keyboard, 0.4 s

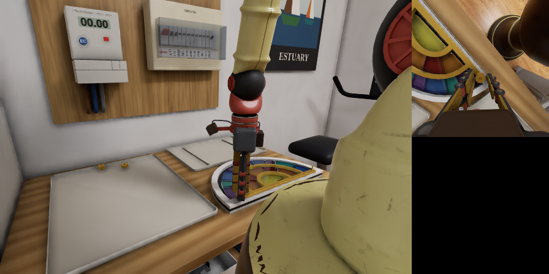R 95 306 513, 0 100 0, -11 0 -99, 32. Base. Camera 361, 0 30 96, 100 0 0

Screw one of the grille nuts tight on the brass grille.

> q46
